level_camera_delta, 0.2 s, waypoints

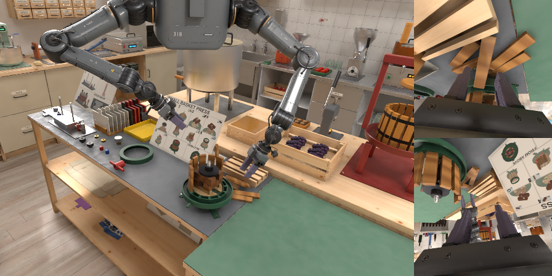R -83 519 1121, 68 71 16, -23 0 97, 46. L 216 725 1078, -48 87 -10, 24 3 -97, 48. Base. Camera 817, 3 46 89, 100 -5 0

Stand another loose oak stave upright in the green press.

R500500499500500500500 L500498498500500500500 B500500500
